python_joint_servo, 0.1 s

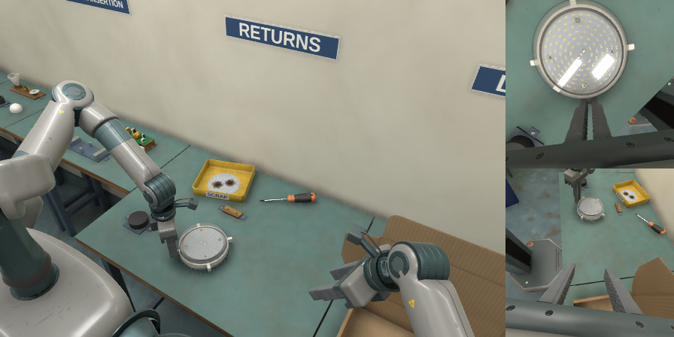R joints 74 89 -55 126 -58 77 -36, 421 -346 271, 15 56 -82, 97 -25 0, 60. L joints 106 31 -126 131 -98 60 57, 435 144 37, 0 0 -100, -66 -75 0, 9. Torso joints 664. Base. Camera -49 -470 968, 65 42 -63, 54 -84 -1
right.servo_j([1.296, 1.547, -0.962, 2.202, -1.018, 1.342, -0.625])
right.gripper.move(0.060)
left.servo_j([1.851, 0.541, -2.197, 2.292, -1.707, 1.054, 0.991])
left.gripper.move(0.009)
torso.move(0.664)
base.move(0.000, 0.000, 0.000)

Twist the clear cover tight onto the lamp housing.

right.servo_j([1.298, 1.545, -0.960, 2.199, -1.017, 1.346, -0.624])
left.servo_j([1.841, 0.605, -2.191, 2.203, -1.663, 1.068, 0.405])
left.gripper.move(0.000)
torso.move(0.663)
base.move(0.000, 0.000, -0.001)
